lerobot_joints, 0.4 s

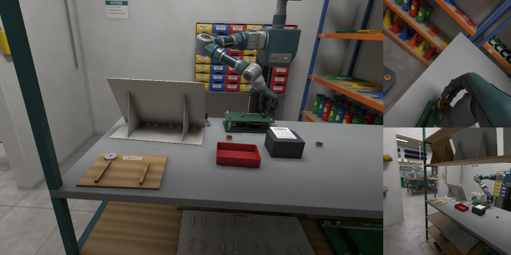R joints 84 65 -107 111 -70 44 125, 426 -148 84, 0 0 -100, 5 100 0, 23, tips 15 27 124, 24 65 125, 7 65 125, -10 41 66, -21 39 59. Torso joints 762. Base. Camera 1528 -601 455, -92 5 -39, 5 100 2
{"j1.pos": 84.4, "j2.pos": 64.5, "j3.pos": -107.0, "j4.pos": 111.5, "j5.pos": -69.6, "j6.pos": 44.4, "j7.pos": 124.6, "grip.pos": 24, "thumb_x.pos": 14.8, "thumb_y.pos": 27.0, "thumb_z.pos": 124.4, "index_x.pos": 23.8, "index_y.pos": 65.2, "index_z.pos": 125.3, "middle_x.pos": 6.6, "middle_y.pos": 64.9, "middle_z.pos": 125.1, "ring_x.pos": -10.2, "ring_y.pos": 40.6, "ring_z.pos": 65.7, "little_x.pos": -21.2, "little_y.pos": 39.1, "little_z.pos": 59.4, "t1.pos": 762.4, "forward.pos": 0.0, "left.pos": 0.0, "turn_left.pos": 0.0}

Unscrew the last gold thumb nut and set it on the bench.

{"j1.pos": 83.5, "j2.pos": 61.9, "j3.pos": -105.2, "j4.pos": 108.1, "j5.pos": -65.2, "j6.pos": 50.7, "j7.pos": 113.7, "grip.pos": 4, "thumb_x.pos": 17.1, "thumb_y.pos": 54.3, "thumb_z.pos": 114.8, "index_x.pos": 21.5, "index_y.pos": 52.4, "index_z.pos": 120.7, "middle_x.pos": 5.9, "middle_y.pos": 51.6, "middle_z.pos": 120.1, "ring_x.pos": -10.2, "ring_y.pos": 40.6, "ring_z.pos": 61.6, "little_x.pos": -20.2, "little_y.pos": 39.1, "little_z.pos": 56.2, "t1.pos": 762.4, "forward.pos": 0.0, "left.pos": 0.2, "turn_left.pos": 0.0}
